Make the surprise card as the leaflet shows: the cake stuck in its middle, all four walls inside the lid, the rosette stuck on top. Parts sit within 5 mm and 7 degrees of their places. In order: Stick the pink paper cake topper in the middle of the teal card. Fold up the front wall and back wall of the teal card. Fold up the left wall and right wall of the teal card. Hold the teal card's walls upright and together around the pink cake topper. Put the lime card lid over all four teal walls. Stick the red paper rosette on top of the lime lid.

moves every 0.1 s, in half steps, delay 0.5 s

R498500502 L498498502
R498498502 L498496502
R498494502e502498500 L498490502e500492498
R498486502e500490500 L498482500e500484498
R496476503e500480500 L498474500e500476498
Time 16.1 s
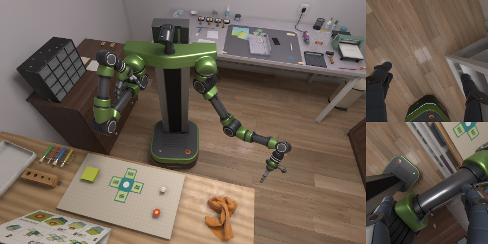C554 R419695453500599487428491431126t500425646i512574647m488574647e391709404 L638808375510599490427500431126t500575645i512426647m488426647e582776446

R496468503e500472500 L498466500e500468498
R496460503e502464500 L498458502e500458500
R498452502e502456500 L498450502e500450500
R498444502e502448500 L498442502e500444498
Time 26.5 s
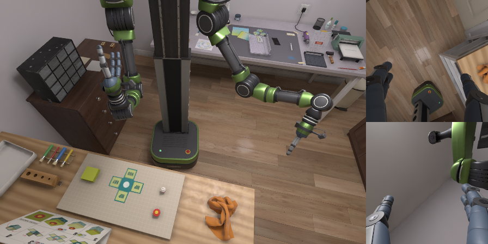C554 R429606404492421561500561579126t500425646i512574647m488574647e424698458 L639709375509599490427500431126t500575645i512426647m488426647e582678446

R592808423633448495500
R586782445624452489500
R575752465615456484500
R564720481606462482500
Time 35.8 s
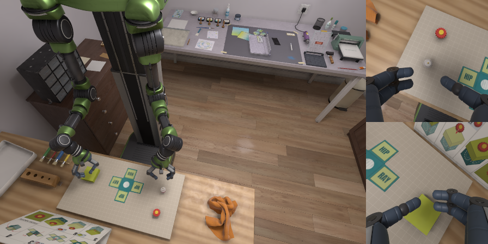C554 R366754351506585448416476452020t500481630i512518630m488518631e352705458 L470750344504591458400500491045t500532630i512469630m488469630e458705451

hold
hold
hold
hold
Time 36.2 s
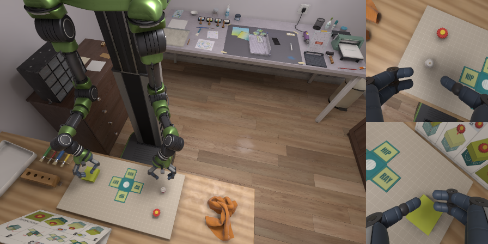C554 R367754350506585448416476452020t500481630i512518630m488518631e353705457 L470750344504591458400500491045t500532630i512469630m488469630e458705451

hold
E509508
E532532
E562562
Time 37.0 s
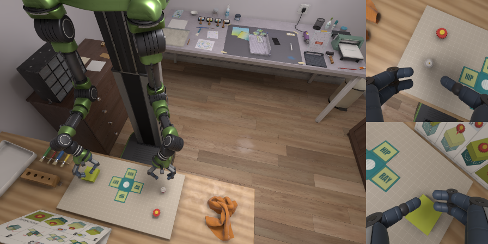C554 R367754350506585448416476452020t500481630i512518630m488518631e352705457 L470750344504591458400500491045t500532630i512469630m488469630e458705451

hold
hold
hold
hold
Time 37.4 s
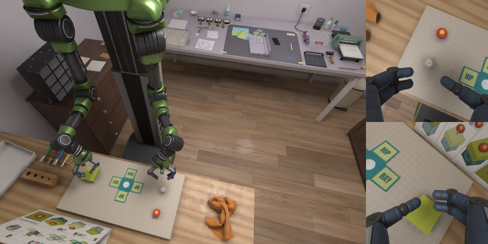C554 R367754351506585448416476452020t500481630i512518630m488518631e352705457 L470750344504591458400500491045t500532630i512469630m488469630e458705451

hold
hold
R500498502498464522500 L499512494512502501500
R500498502495428544500 L498524486524504503500
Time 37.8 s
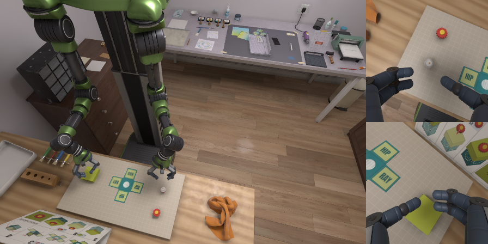C554 R367754351506585448416476452020t500481630i512518630m488518631e352705457 L470750344504591458400500491045t500532630i512469630m488469630e458705451

R500498500493398562500 L497532477534504502500
R502500500492388570500 L497536473538504502500
R502500502492384572500 L497536473538504502500
R502498504492384572500 L495536475538506502500
R500496504494384572500 L495536475538506502500
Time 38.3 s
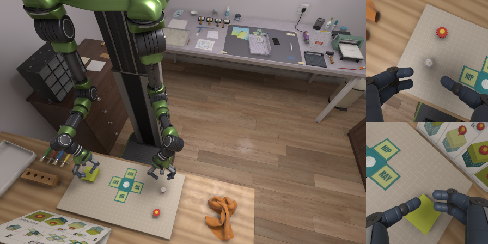C554 R367754351506585448422472445020t500481630i512518630m488518631e352705457 L470751344504592461400500491045t500532630i512469630m488469630e458705450

R500496504494390570500 L495534477538506502500
R500498504496420552500 L496524483528504503500
hold
R498498504499482512500
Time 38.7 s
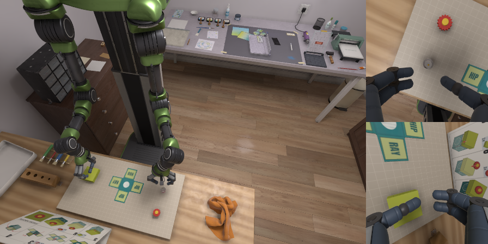C554 R367754350507585447482449416020t500481630i512518630m488518631e354704451 L469757340502598480400500494045t500532630i512469630m488469630e462705437

R498498504
hold
hold
hold
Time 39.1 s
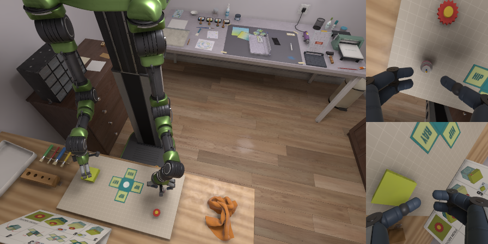C554 R367754350506585448545451425020t500481630i512518630m488518631e356704451 L469762337500600499400500497045t500532630i512469630m488469630e466703423

L500518500
L500536502
L500544502498500498500
L500542502
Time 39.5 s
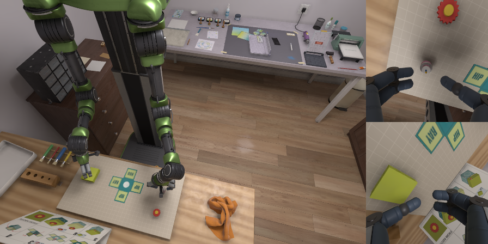C554 R367754351506585448550452428020t500481630i512518630m488518631e356704452 L469763337500600500400500497045t500532630i512469630m488469630e466703421

L498538502
L498534502500500500500
L498524502
L500512502
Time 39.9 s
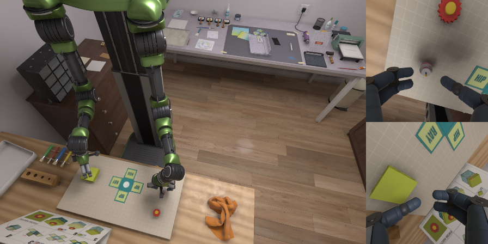C554 R367754351506585448550452428020t500481630i512518630m488518631e356704452 L469766337500600500400500497045t500532630i512469630m488469630e466702421

hold
hold
hold
Lt500495500i500505500m500505500
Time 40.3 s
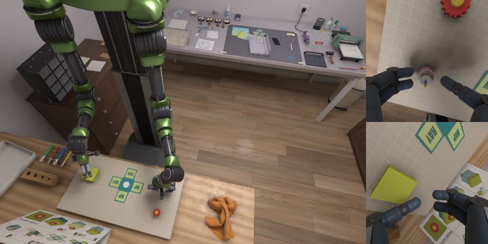C554 R367754351506585448550452428020t500481630i512518630m488518631e356704452 L469772337500600500400500497045t500532630i512469630m488469630e466702420

hold
Lt500495500i500505500m500505500
Lt500495500i500505500m500505500
Lt500495500i500505500m500505500
Lt500495500i500505500m500505500
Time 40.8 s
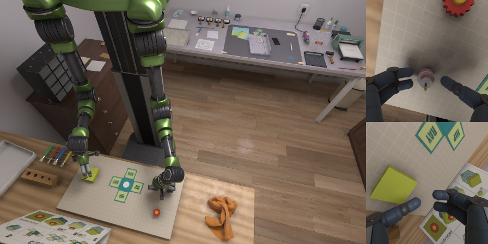C554 R367754351506585448550452428020t500481630i512518630m488518631e356704452 L469774337500600500400500497045t500532630i512469630m488469630e466702420

Lt500495500i500505500m500505500
Lt500495500i500505500m500505500
Lt500495500i500502500m500505500
Lt500499499i500501500m500500501
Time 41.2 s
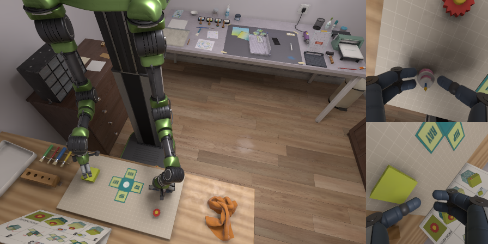C554 R367754351506585448550452428020t500481630i512518630m488518631e356704452 L469774337500600500400500497032t500525630i512476630m488476630e466702420

Lt500498498i500502499m500501499
Lt500495497i500504498m500502498
Lm500503498
hold
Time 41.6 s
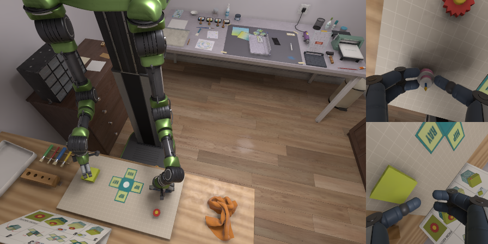C554 R367754351506585448550452428020t500481630i512518630m488518631e356704452 L469774337500600500400500497022t500520630i512480631m488481631e466702420

Lt500496498
hold
hold
R500500502498466520500 L490478503
R500500502493432542500 L473462507
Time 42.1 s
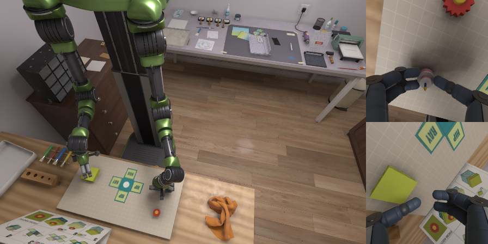C554 R367754351506585448550452428020t500481630i512518630m488518631e356704452 L469774337500600500400500497021t500519629i512480630m488481630e466702420

R500498502491406557500 L436462511
R500498502491396565500 L401476519
R500498504492392568500 L375490522
R500498504492392570500 L364496525
R500498504492392568500 L360498524
R498498502490392567500 L360498524
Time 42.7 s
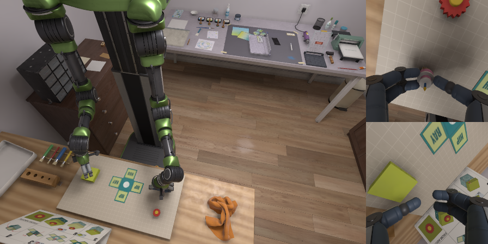C554 R367754350507585448563456436020t500481630i512518630m488518631e356704453 L467771337500600500400500497021t500519629i512480630m488481630e466702421

R500500502490390567500 L364500525
R500500504491396565500 L370504523
R500498504493424547500 L379508522
L393512520
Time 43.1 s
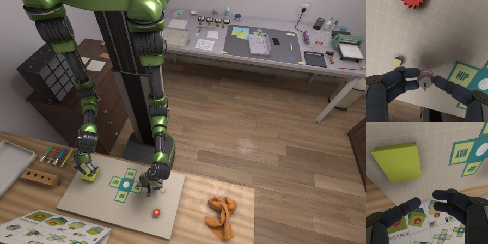C554 R367754351506585448598485487020t500481630i512518630m488518631e355705460 L450768340501600500400501497021t500519629i512480630m488481630e462704426

L426508514
L459504507
hold
hold
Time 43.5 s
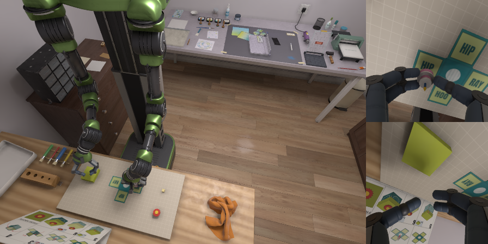C554 R367754350506586449587521545020t500481630i512518630m488518631e352705469 L428769343501600500400501497021t500519629i512480630m488481630e459704429

R500500502500500500500
hold
R500500502
L500508502
